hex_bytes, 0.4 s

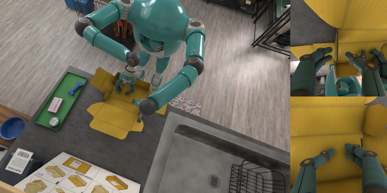R -65 809 372, -23 91 -34, -93 -10 36, 26, tips 0 -19 143, 12 23 147, -12 25 145. L 43 772 280, -4 92 38, -93 -18 33, 32, tips 0 25 145, 12 -24 147, -12 -24 146. Base. Camera 829, 7 92 39, 100 -8 0

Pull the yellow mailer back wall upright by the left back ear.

800800800800800800BFC80080080080080080080080080080A7FB81E99E6F577ABFF800800800800800800800800800800800800
